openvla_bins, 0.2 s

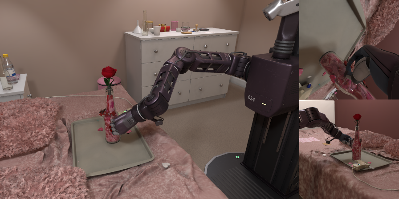R -130 103 808, -59 10 80, -59 63 -51, 0, tips 14 32 91, 16 42 91, 5 37 54, -8 36 49, -18 35 44. Camera 514, 1 -91 -42

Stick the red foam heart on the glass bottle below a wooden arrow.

128 128 127 128 128 128 2 128 128 128 128 128 128 128 128 128 128 128 128 128 128 128
